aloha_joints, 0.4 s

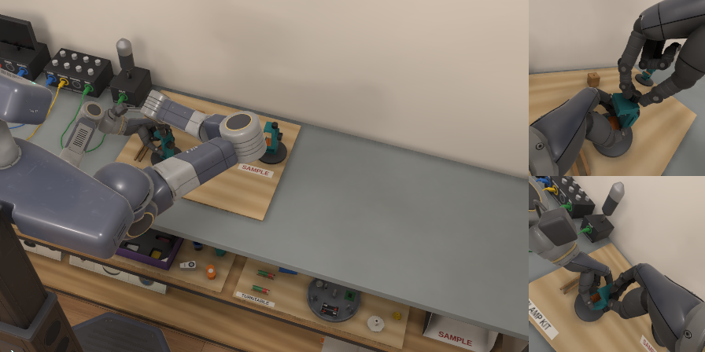R joints 31 94 -107 97 58 -51 64, 535 -65 963, -1 0 -100, 95 31 0, 10, tips 16 35 124, 24 59 125, 7 61 126, -10 43 56, -22 41 51. L joints -44 36 60 68 29 -76 -19, 539 -58 882, -26 -75 -61, -95 32 0, 28, tips 15 -26 124, 24 -68 125, 6 -70 125, -10 -43 56, -22 -42 50. Torso joints 614. Base. Camera -529 -680 2255, 60 17 -78, 31 -95 3
[-0.763, 0.634, 1.045, 1.195, 0.511, -1.333, -0.323, 0.29, 0.015, -0.026, 0.124, 0.024, -0.068, 0.125, 0.006, -0.070, 0.125, -0.010, -0.043, 0.056, -0.022, -0.042, 0.050, 0.544, 1.649, -1.872, 1.691, 1.016, -0.883, 1.115, 0.11, 0.016, 0.035, 0.124, 0.024, 0.059, 0.125, 0.007, 0.061, 0.126, -0.010, 0.043, 0.056, -0.022, 0.041, 0.051, 0.614, 0.000, 0.000, 0.000]

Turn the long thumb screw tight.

[-0.761, 0.633, 1.046, 1.194, 0.508, -1.333, -0.325, 0.13, 0.015, -0.046, 0.118, 0.023, -0.057, 0.122, 0.006, -0.060, 0.121, -0.010, -0.044, 0.055, -0.021, -0.041, 0.051, 0.268, 1.603, -1.826, 1.554, 0.981, -1.492, 1.894, 0.00, 0.016, 0.045, 0.122, 0.023, 0.052, 0.123, 0.006, 0.055, 0.123, -0.011, 0.043, 0.056, -0.021, 0.041, 0.051, 0.613, 0.000, 0.000, 0.000]
